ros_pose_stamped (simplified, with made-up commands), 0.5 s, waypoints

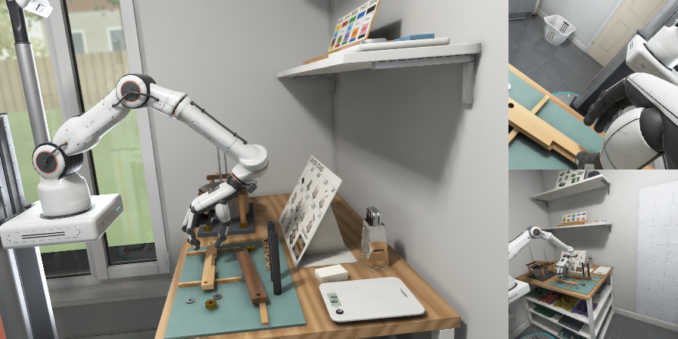R 525 -134 92, -13 0 -99, -99 -5 13, 44, tips 21 34 177, 34 99 178, 9 99 178, -14 58 93, -30 56 85. Base. Camera 656 -1246 554, 3 98 -21, 100 -5 -8
pose: {position: {x: 0.5254, y: -0.1336, z: 0.0917}, orientation: {x: 0.724, y: -0.686, z: -0.049, w: 0.045}}
gripper: {position: 0.0438}
thumb: {thumb_x: 0.0213, thumb_y: 0.0339, thumb_z: 0.1767}
index: {index_x: 0.0338, index_y: 0.0989, index_z: 0.1783}
middle: {middle_x: 0.0087, middle_y: 0.0992, middle_z: 0.1782}
ring: {ring_x: -0.0142, ring_y: 0.0576, ring_z: 0.0932}
little: {little_x: -0.0301, little_y: 0.0555, little_z: 0.0850}
base: {forward: 0.0000, left: 0.0000, turn_left: 0.000}

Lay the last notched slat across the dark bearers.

pose: {position: {x: 0.5233, y: -0.1362, z: 0.0776}, orientation: {x: 0.712, y: -0.699, z: -0.050, w: 0.049}}
thumb: {thumb_x: 0.0214, thumb_y: 0.0339, thumb_z: 0.1767}
middle: {middle_x: 0.0087, middle_y: 0.0993, middle_z: 0.1781}
ring: {ring_x: -0.0143, ring_y: 0.0577, ring_z: 0.0929}
little: {little_x: -0.0300, little_y: 0.0558, little_z: 0.0846}
base: {forward: 0.0000, left: 0.0001, turn_left: 0.000}
